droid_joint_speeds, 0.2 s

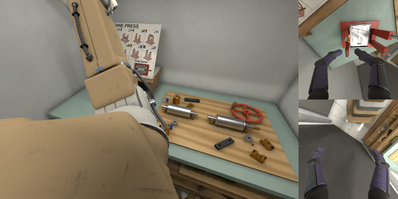R joints 161 17 -127 96 -77 61 64, 347 -216 298, 0 0 -100, 0 100 0, 126, tips 0 -74 146, 0 74 147. L joints 24 137 -83 57 -74 63 147, -70 728 224, 0 1 -100, 55 -84 -1, 31, tips 0 24 146, 0 -23 146. Torso joints 394. Base. Head 80 36. Camera 45 89 479, 14 79 -59, 99 -17 0

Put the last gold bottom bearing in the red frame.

[-0.01, 0.01, -0.02, -0.01, 0.00, -0.01, -0.02, 0.00, 0.000, 0.000, 0.000, 0.000, 0.000, 0.000, 0.01, 0.03, 0.04, 0.04, -0.02, -0.03, 0.01, 0.76, 0.000, 0.000, 0.000, 0.000, 0.000, 0.000, 0.000, 0.015, -0.024, -0.19, 0.00, 0.00]
